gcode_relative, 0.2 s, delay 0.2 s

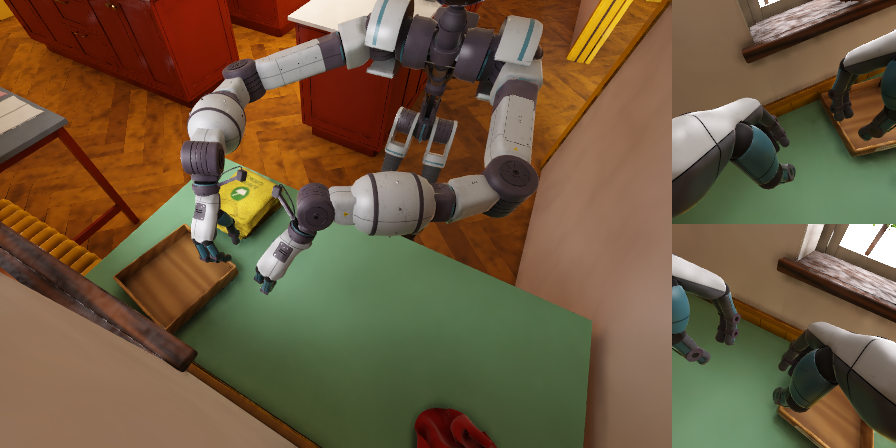R 837 -367 210, -8 24 -97, 100 -3 -9, 32, tips 21 32 153, 30 84 154, 6 84 154. L 850 -222 208, -13 -24 -96, -99 14 10, 32, tips 22 -31 153, 30 -84 154, 6 -84 154. Base. Camera 1154 58 974, -54 -20 -82, -38 93 2

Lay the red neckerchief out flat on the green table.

M100 (base) 4.7 6.6 0.3
